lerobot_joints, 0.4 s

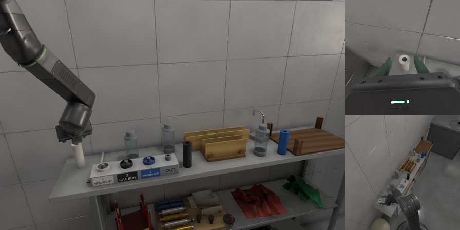R joints 32 33 105 85 41 56, 516 -124 151, 74 30 -60, 37 -93 0, 62. Torso joints 463. Base. Camera -281 -372 500, 92 -17 -34, -20 -98 -3
{"j1.pos": 32.5, "j2.pos": 33.1, "j3.pos": 105.2, "j4.pos": 85.4, "j5.pos": 40.8, "j6.pos": 56.2, "grip.pos": 56, "t1.pos": 463.4, "forward.pos": 0.0, "left.pos": 0.0, "turn_left.pos": 0.0}

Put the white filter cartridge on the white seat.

{"j1.pos": 31.5, "j2.pos": 42.0, "j3.pos": 103.0, "j4.pos": 94.1, "j5.pos": 40.1, "j6.pos": 45.9, "grip.pos": 56, "t1.pos": 463.5, "forward.pos": 0.0, "left.pos": 0.0, "turn_left.pos": 0.0}
